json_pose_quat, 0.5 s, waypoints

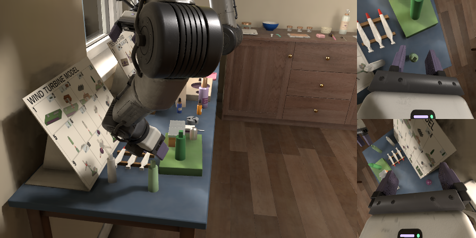R 281 -133 333, 13 75 -65, 99 -17 0, 94. L 5 196 130, -16 -62 -77, -97 24 0, 46. Base. Camera -333 881 581, 33 -84 -43, -92 -38 3
{"right": {"position": [0.281, -0.133, 0.333], "rotation": [0.271, -0.696, -0.584, -0.319], "gripper": 0.094}, "left": {"position": [0.005, 0.196, 0.130], "rotation": [0.268, 0.578, -0.742, 0.209], "gripper": 0.046}, "base": [0.000, 0.000, 0.000]}

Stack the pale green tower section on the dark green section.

{"left": {"position": [0.004, 0.195, 0.059]}}
